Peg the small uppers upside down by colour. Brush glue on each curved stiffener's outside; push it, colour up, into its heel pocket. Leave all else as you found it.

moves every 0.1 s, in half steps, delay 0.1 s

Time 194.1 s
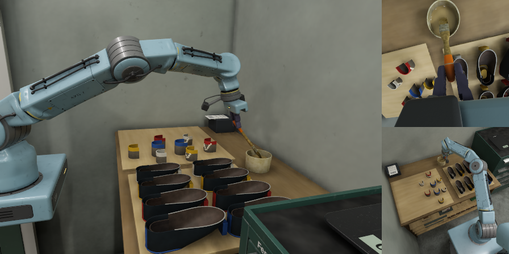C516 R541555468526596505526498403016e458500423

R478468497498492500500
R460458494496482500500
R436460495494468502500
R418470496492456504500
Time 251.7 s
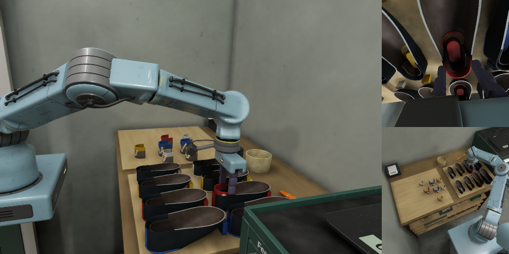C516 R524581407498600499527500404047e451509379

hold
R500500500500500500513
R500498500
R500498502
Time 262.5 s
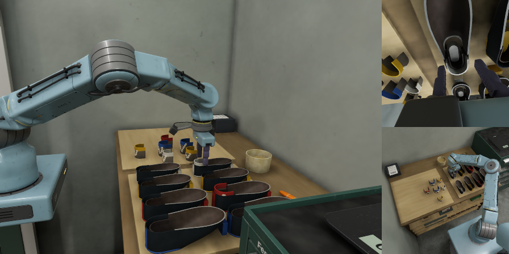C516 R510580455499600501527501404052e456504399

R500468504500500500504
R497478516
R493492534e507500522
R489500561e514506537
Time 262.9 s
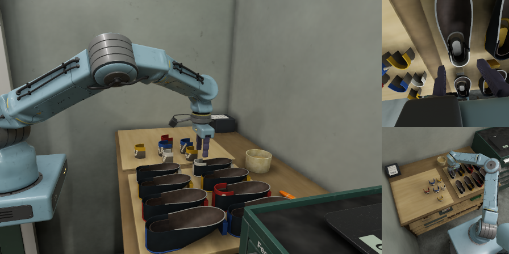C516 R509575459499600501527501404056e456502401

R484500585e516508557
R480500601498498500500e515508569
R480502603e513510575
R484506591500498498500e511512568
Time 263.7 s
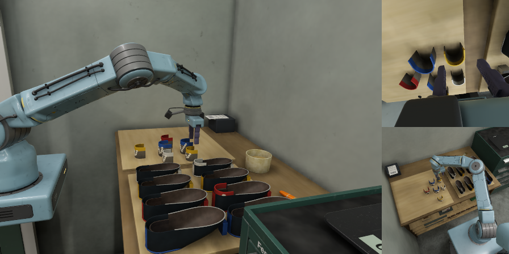C516 R503577491500600500528500404056e460505424

hold
R500500500
hold
hold
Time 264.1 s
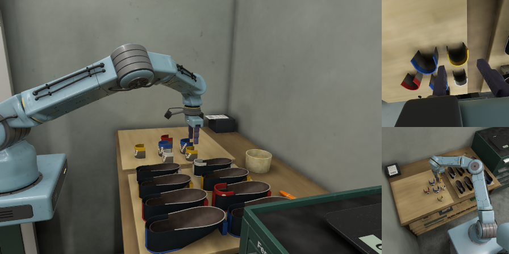C516 R502578492500600500528500404056e460506425

R502520498500498500500
R504538496
R506538494500498500500
R504526492
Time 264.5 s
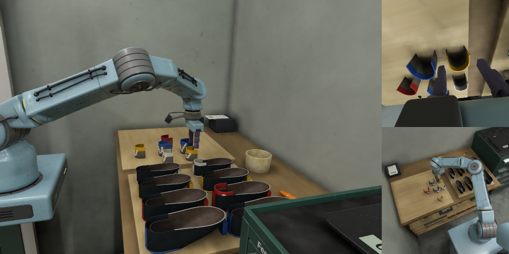C516 R503584491500600500529500404056e462509425

R502514494
hold
R500500500
R500500500500500500484
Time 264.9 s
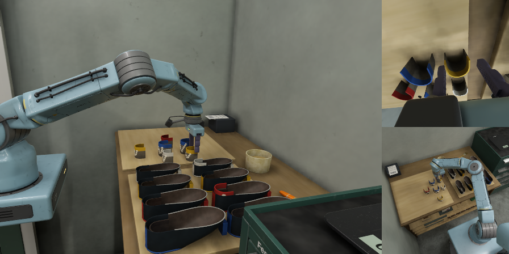C516 R503585490500600500530500404056e462510425

hold
hold
hold
hold
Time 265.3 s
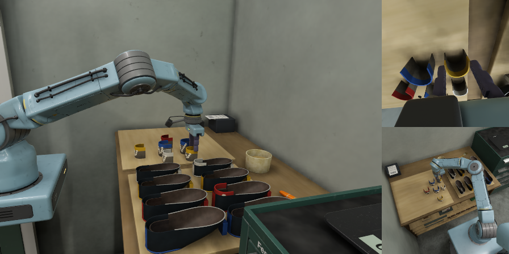C516 R503585490500600500530500404043e462510425

hold
R500500500500500500494
hold
hold
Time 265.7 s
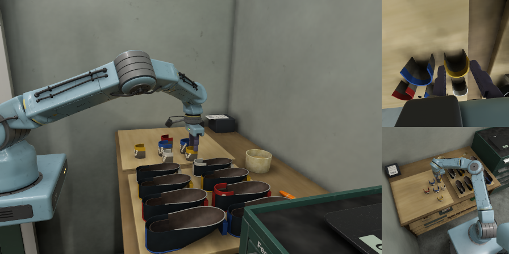C516 R503585490500600500530500404043e462510425

R500488500
R500474500
R500452500e490478496
R502438498e488472497
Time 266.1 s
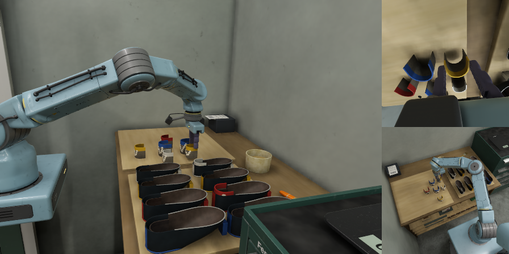C516 R503580490500600500530500404043e461507424

R503434488e484466491
R507440474e483468483
R514456447
R521474421
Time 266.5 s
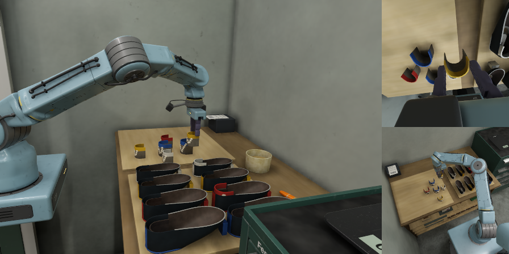C516 R505567484500600500530500405043e457500420

R528490399
R529498391500502502500e489496426
R531500387e489502426
R531502389e487502432
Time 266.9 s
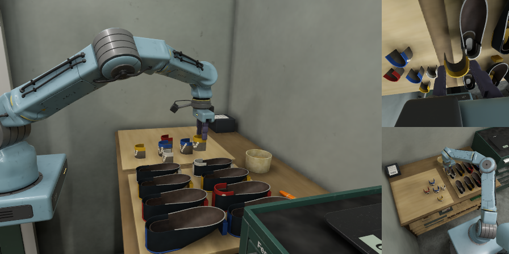C516 R511566464499600500529500404043e455498409

R527504393e487504438
R528506397500502500500
R524512409
R519516429
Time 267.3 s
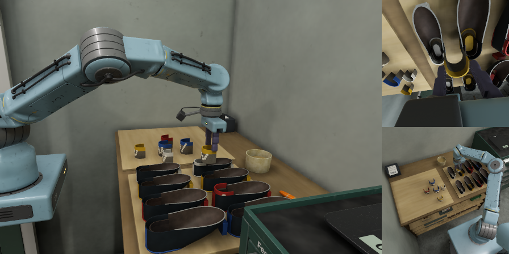C516 R517567439499600501528501404043e452499393

R514516451
R509514472
R503508488
hold
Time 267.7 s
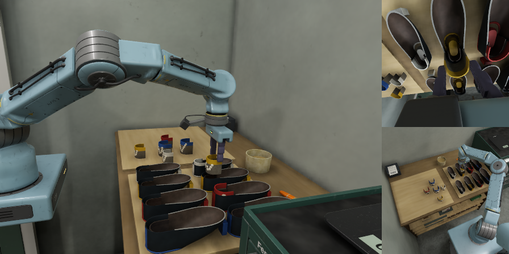C516 R519570431499600500528501404043e452501390

hold
hold
hold
R496500500
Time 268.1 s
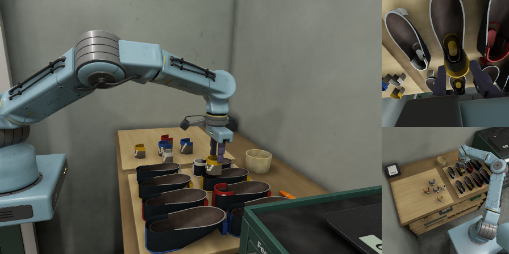C516 R519570431500600500528500404043e452501390

R494502498
R492506496498500500500
R490510496
R492514498e499508488
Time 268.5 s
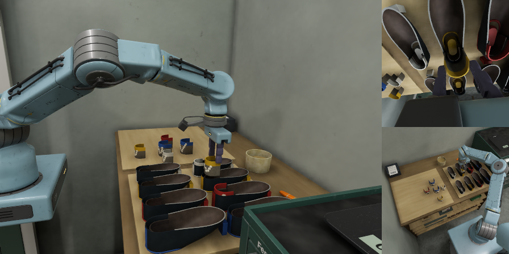C516 R518571431500600499528500404043e451500389

R496516498
R498518498
R496520500
R498522500
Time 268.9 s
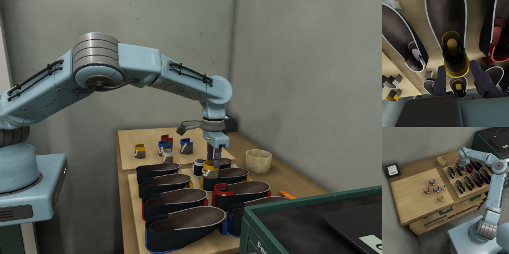C516 R517575430499600499528500404043e452502387

R500522500
R500522500
R500522500
R500518500
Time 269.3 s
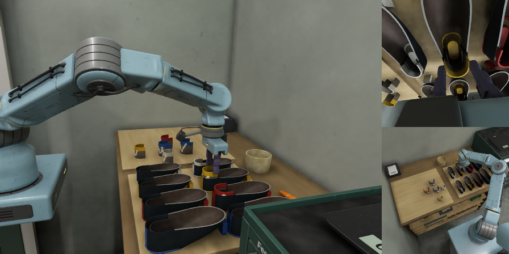C516 R517580430499600499528500404043e453505387

R500512500
hold
hold
hold
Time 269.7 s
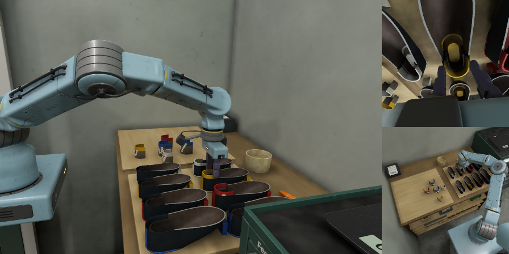C516 R517582430500600499528500404043e453506387

hold
hold
R500500500500500500513
R500498500
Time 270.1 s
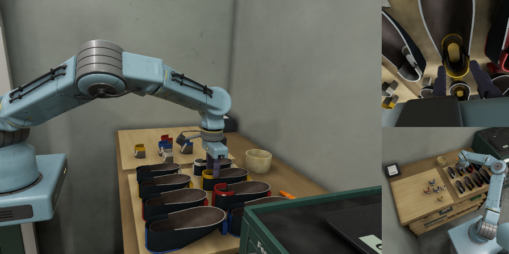C516 R517582430500600499528500404045e453506387

R500498502
R498498504
hold
hold
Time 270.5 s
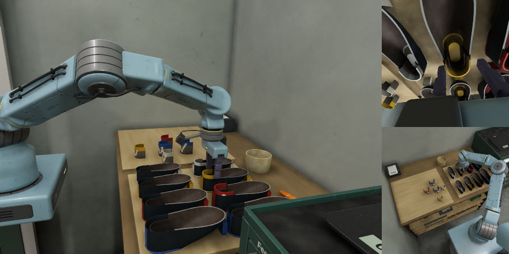C516 R516581431500600499528500404056e453505387

hold
R500488504
R498478506
R498470506
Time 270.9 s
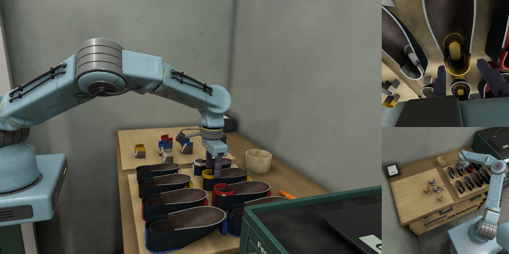C516 R516579432500600499528500404056e452504387

R498468504500500500507e494488500
R497480518
R492496536
R485502567
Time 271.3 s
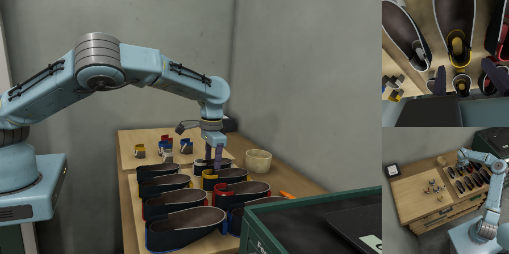C516 R515575436499600499528500404063e452502390

R478500591
R475502609e518502557
R473502615e521508563
R471502617500502500500e519508569
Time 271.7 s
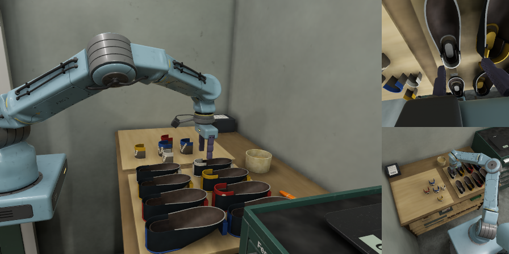C516 R510575458499600499528500404063e456502402

R471502619
R473502619
R473502617502500500500e512510582
R471500615502502498500e510514582
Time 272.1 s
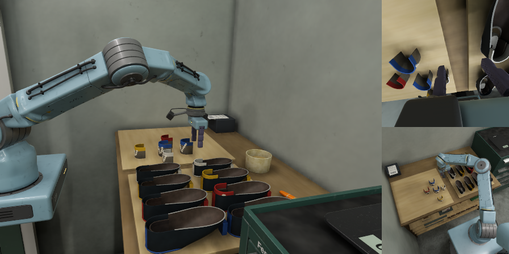C516 R505575481499600499527500404063e459503415

R473500611e506516584
R476500601e501516580
R482502583e499516568
R486502557
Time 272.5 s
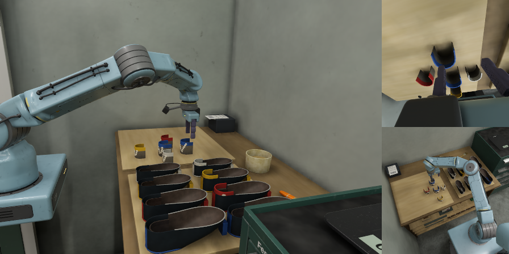C516 R499575506500600500526500403063e460507437

R492502536
R497502516
hold
hold
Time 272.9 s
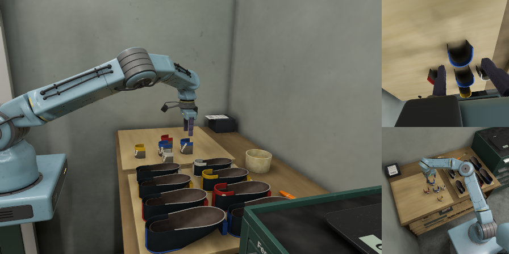C516 R497576511500600500526500404063e459508441

hold
hold
R504520496500498500500
R506538494
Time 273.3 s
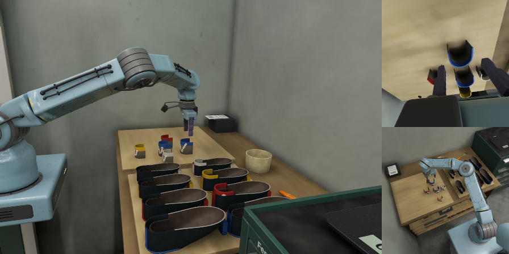C516 R497576511500600500526500404063e459508441

R508540492500498500500
R506526492500498500500
R502514494
hold
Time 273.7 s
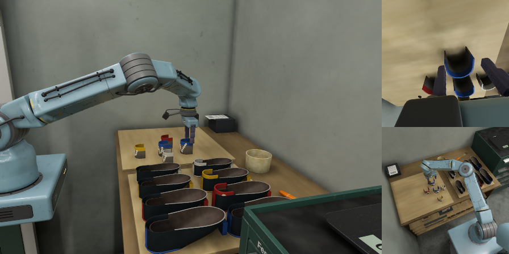C516 R499583510500600500528500404063e461512440

R500504500
R500504500500500500484
hold
hold
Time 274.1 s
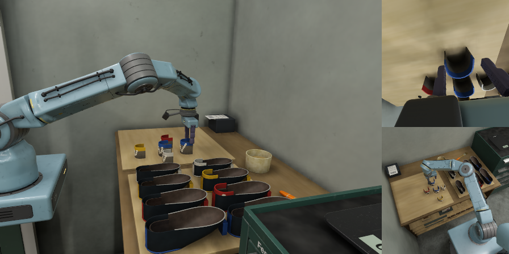C516 R499583510500600500528500404055e461512440

hold
hold
hold
R500496500500500500516
